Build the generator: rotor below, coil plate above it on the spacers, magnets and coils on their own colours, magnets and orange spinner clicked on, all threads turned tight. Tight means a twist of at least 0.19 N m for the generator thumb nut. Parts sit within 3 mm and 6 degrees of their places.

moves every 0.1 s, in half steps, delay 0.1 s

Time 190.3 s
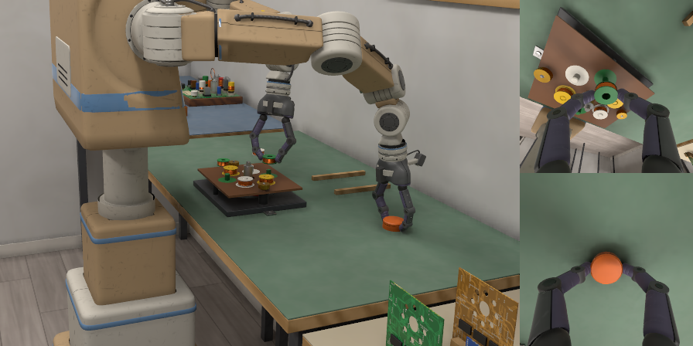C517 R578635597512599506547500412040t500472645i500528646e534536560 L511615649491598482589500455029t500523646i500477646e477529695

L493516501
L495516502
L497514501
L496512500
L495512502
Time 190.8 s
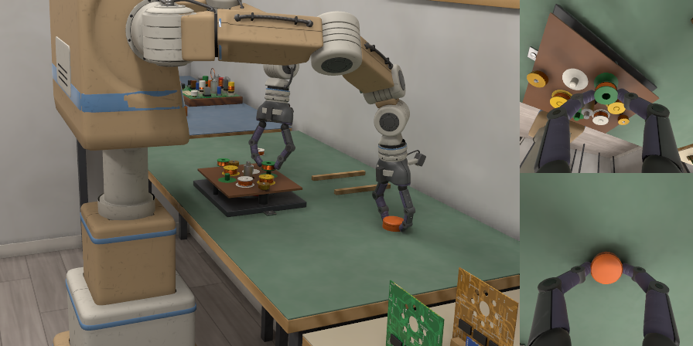C517 R578635597512599506547500412040t500472645i500528646e534536560 L510620648491598482589500455029t500523646i500477646e478532694

L496512503
L497514501
L496514500
hold
hold
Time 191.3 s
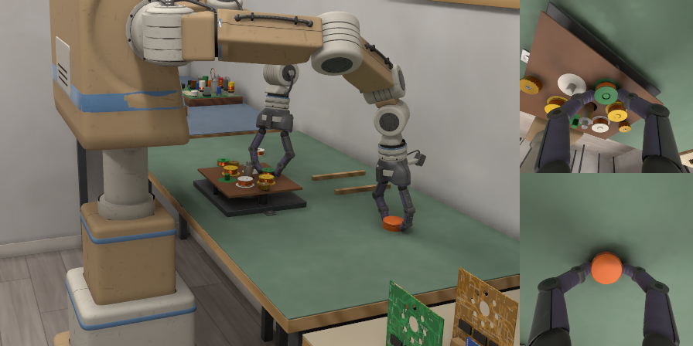C517 R578635597512599506547500412040t500472645i500528646e534536560 L510623649491598482589500455029t500523646i500477646e478535694

Lt500491497i500514496
Lt500497499i500505499
L497498501t500501500i500499500
L497496501t500503500i500497500
Lt500504500i500496500
L495492502
L495482506i500499500
L495474518501502498500t500504500i500496500
L494476542501510498500
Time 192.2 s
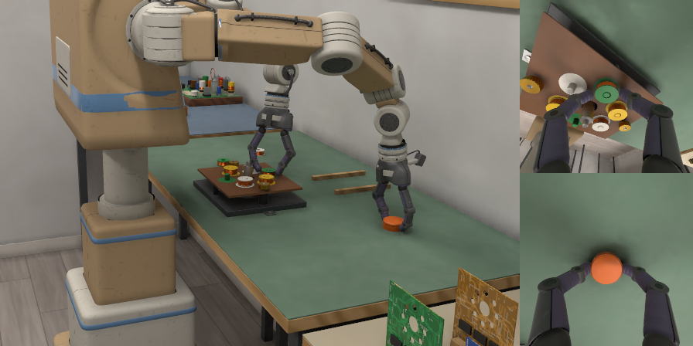C517 R578635597512599506547500412040t500472645i500528646e534536560 L510621649491598482589500455039t500528646i500473646e477533696

L494482569504518497500
L491492590505524496500t500502500
L491500599505526494500
L489506604505526494500i500499501
L490508601505526496500
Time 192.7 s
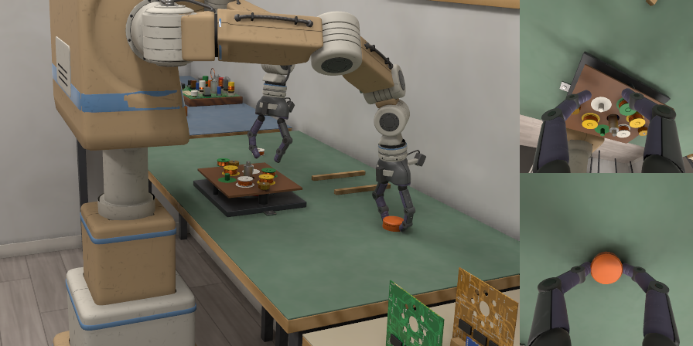C517 R578635597512599506547500412040t500472645i500528646e534536560 L509619671492599487579498439046t500532646i500469646e472528710

L490508601505526496500
L490508601505526494500
L491508599505526494500
L491508604505526494500
L491506599505524496500
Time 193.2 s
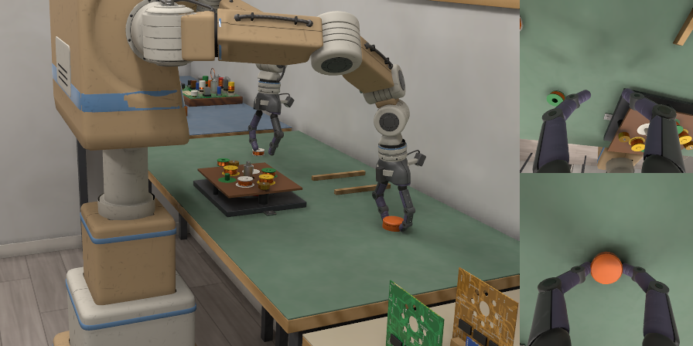C517 R578635597512599506547500412040t500472645i500528646e534536560 L507622699495600493561497421047t500532646i500468647e464526723

L491506599505526496500
L493508600505526494500
L491508599506526492500
L492508593506528492500e480518526
L492508579505526494500e485524517
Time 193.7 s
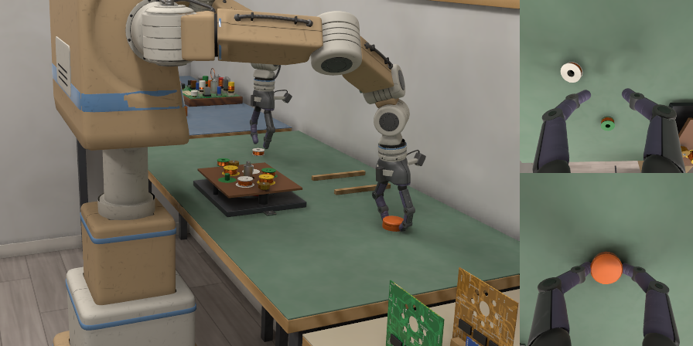C517 R578635597512599506547500412040t500472645i500528646e534536560 L505625727499600498540498408047t500532646i500468647e457527731

L493510557504516497500e496520507
L493510535
L497502514
L496500503
hold
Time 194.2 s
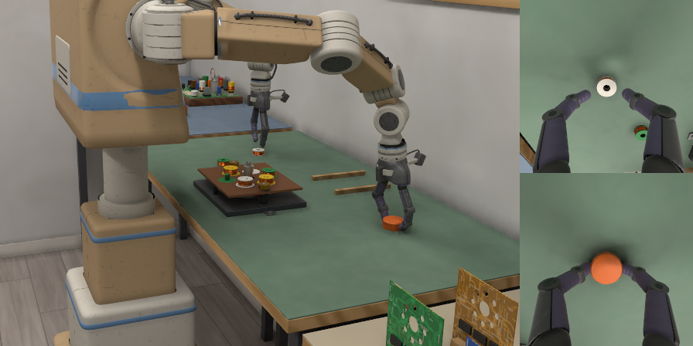C517 R578635597512599506547500412040t500472645i500528646e534536560 L504628738500600500531499405047t500532646i500468647e456530732

hold
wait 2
L498496495
L499496493
hold
hold
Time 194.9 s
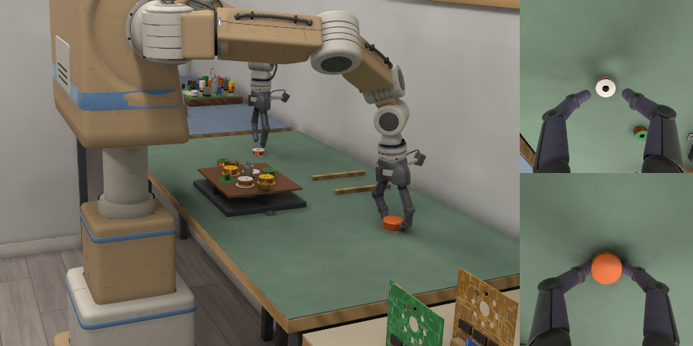C517 R578635597512599506547500412040t500472645i500528646e534536560 L505627738501600500531500405047t500532646i500468647e456530732

hold
L496512500
L494526499t500496501i500506500
L494530499
L494528499t500495500
L496516498t500494500i500506500
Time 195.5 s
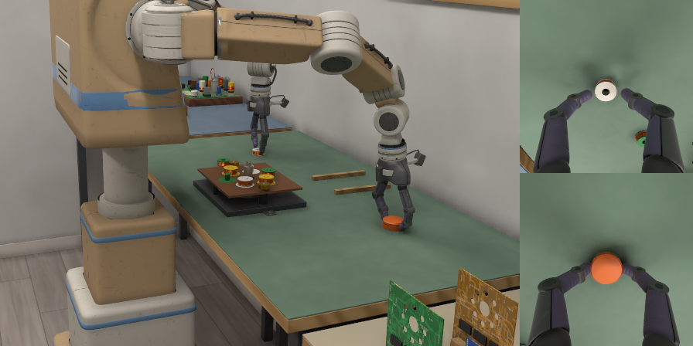C517 R578635597512599506547500412040t500472645i500528646e534536560 L504633738500600500531500405039t500529646i500473647e457534731

Lt500494500i500506500
Lt500495500i500506500
Lt500497499i500504499
Lt500493497i500512496
Lt500488496i500519493
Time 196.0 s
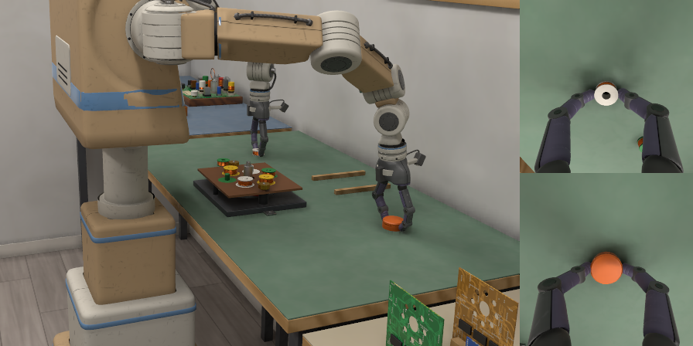C517 R578635597512599506547500412040t500472645i500528646e534536560 L504635738500600500531500405032t500525647i500476647e457535731

Lt500486495i500520492
Li500520493
L496494498t500486495
L497484494
L498472483
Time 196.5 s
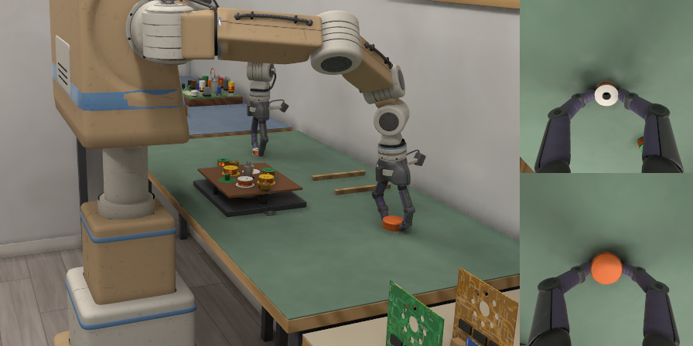C517 R578635597512599506547500412040t500472645i500528646e534536560 L504634738500600500531500405029t500523646i500477646e457534732

L494462454
L492458424
L491464405
L492470399
L491474396
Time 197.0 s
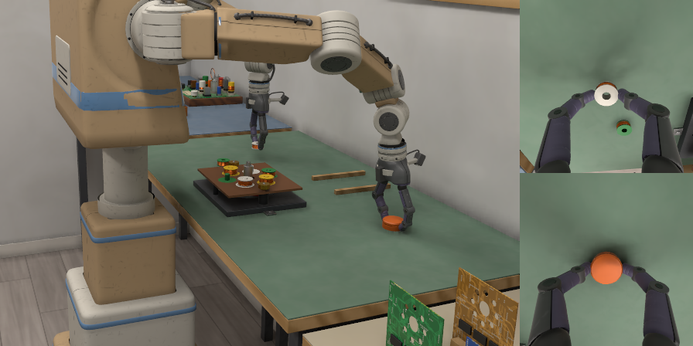C517 R578635597512599506547500412040t500472645i500528646e534536560 L503626721501600500531500405029t500523646i500477646e457527731

L491476392
L491478396
L491478396
L492478394
L490478393
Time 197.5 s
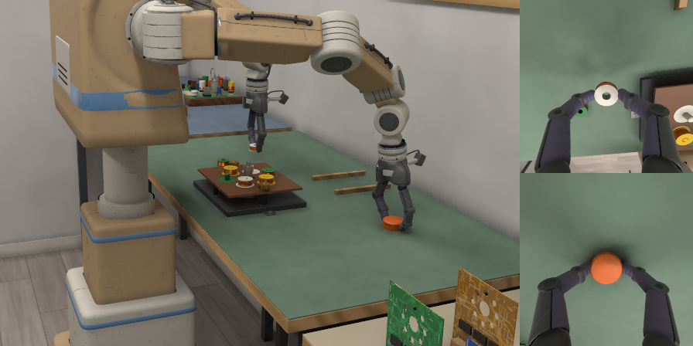C517 R578635597512599506547500412040t500472645i500528646e534536560 L502620692501600500531500405029t500523646i500477646e465525721

L491476396
L490476398e535488433
L491480401e532474422
L491484405e527478422
L492490433
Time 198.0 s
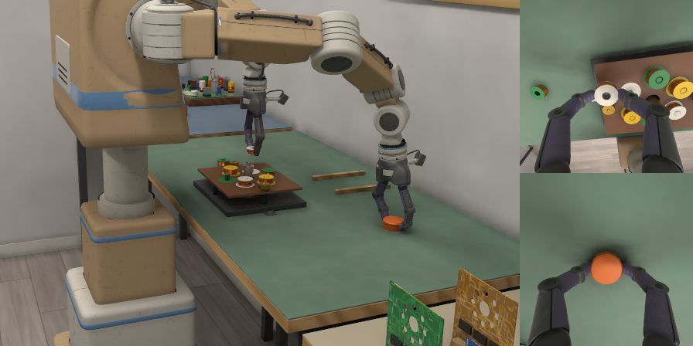C517 R578635597512599506547500412040t500472645i500528646e534536560 L500615664500600500531500405029t500523646i500477646e474521702

L496496460
L496500482
hold
hold
hold
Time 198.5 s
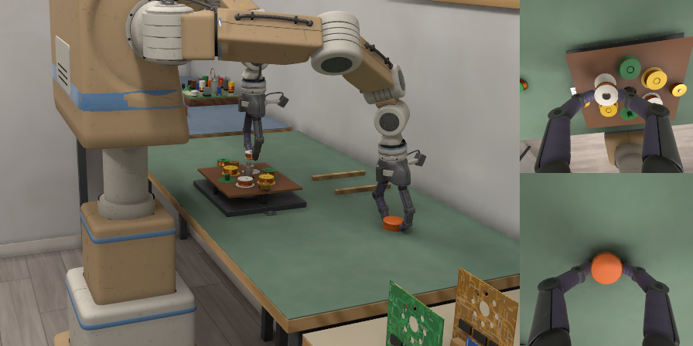C517 R578635597512599506547500412040t500472645i500528646e534536560 L500614656500600500531500405029t500523646i500477646e476521698

hold
hold
L496498503
L495498504
hold
hold
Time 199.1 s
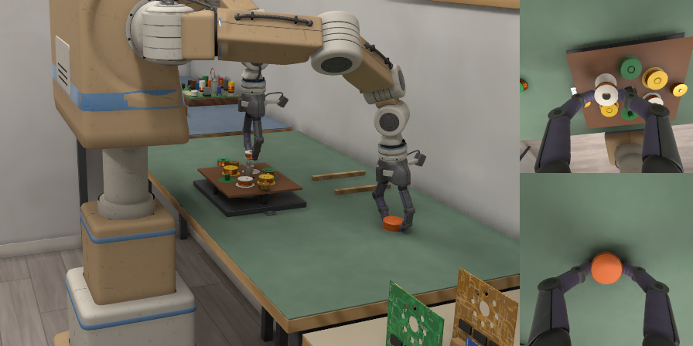C517 R578635597512599506547500412040t500472645i500528646e534536560 L500615657500600500531500405029t500523646i500477646e475521699

hold
L497504501
L496512503
L495516502
Ri500449470 L495516502
L496514500
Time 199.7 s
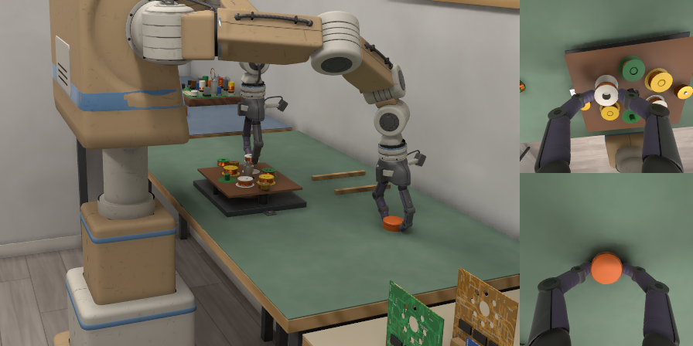C517 R578635597512599506547500412040t500472645i500528646e534536560 L499618657500600500531500405029t500523646i500477646e476524698

L497512501
L497512501
L497514501
L496514503
L496514503
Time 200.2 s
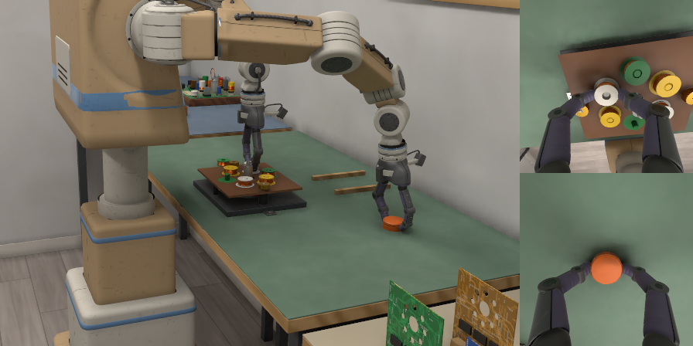C517 R578635597512599506547500412040t500472645i500528646e534536560 L499622657500600500531500405029t500523646i500477646e476527698

hold
L497500501
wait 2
Lt500493498i500510497
L497498501t500500501i500501500
L497496501t500502500i500498500
Lt500504500i500496500
L497496501t500504499i500496500
L496492500
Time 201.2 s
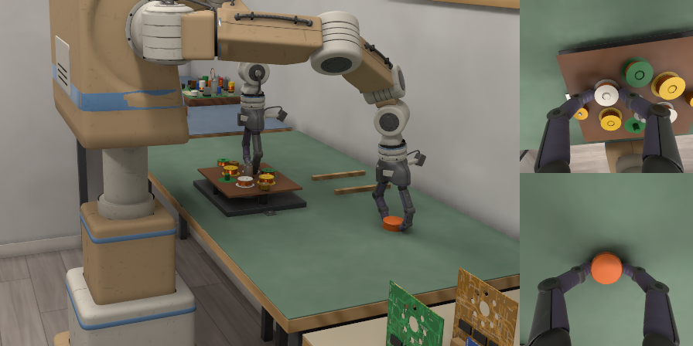C517 R578635597512599506547500412040t500472645i500528646e534536560 L499623657500600500531500405036t500527646i500474647e476527698

L495480502i500498500
L493470510t500503500i500496500
L484466539502502496500
L472470567503506495500
L466488586501510494500
